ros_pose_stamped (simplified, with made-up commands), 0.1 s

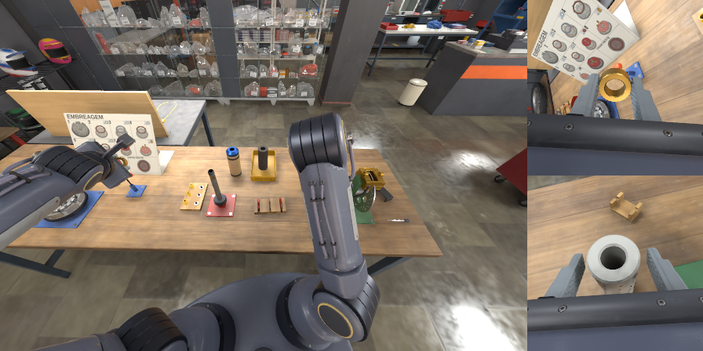R 507 -401 909, 73 -31 -61, -40 -92 0, 73. L 503 322 1131, 76 21 -61, -47 -47 -75, 36. Base. Head -12 49. Camera 49 -16 1499, 64 -14 -75, -22 -98 0
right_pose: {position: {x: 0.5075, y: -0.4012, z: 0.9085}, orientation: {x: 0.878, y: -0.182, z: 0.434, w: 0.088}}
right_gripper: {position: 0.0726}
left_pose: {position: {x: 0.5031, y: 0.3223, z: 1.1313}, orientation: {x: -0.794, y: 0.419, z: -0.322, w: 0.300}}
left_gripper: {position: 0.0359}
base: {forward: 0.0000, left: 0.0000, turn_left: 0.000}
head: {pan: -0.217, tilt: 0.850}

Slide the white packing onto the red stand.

right_pose: {position: {x: 0.5164, y: -0.4046, z: 0.8986}, orientation: {x: 0.878, y: -0.182, z: 0.434, w: 0.088}}
right_gripper: {position: 0.0436}
left_pose: {position: {x: 0.5031, y: 0.3222, z: 1.1314}, orientation: {x: -0.794, y: 0.419, z: -0.322, w: 0.300}}
left_gripper: {position: 0.0263}
base: {forward: 0.0001, left: 0.0001, turn_left: 0.000}
head: {pan: -0.215, tilt: 0.849}
